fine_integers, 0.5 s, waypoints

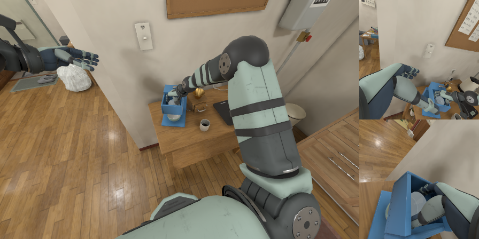R 609 -163 172, 0 0 -100, 88 48 0, 71, tips 13 -2 105, 20 82 105, 5 82 105, -8 34 55. L 573 105 481, -6 -89 -46, -99 1 11, 81, tips 13 10 103, 18 -89 104, 3 -89 105, -11 -90 102. Camera 126 -25 670, 58 -21 -79, -34 -94 0
60934,-16331,17210,-16043,-26988,24,7139,1293,-238,10497,2021,8170,10528,544,8152,10536,-846,3389,5497,57344,10542,48083,15661,-14834,8346,8060,1259,1027,10332,1776,-8898,10428,334,-8947,10526,-1057,-9014,10208

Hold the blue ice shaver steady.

60922,-16431,21602,-16096,-26946,-46,7109,1291,-240,10495,2019,8063,10530,538,8173,10536,-844,3380,5542,57329,9890,45554,14618,-16148,9296,8060,1259,1027,10332,1776,-8898,10428,334,-8947,10526,-1057,-9014,10208
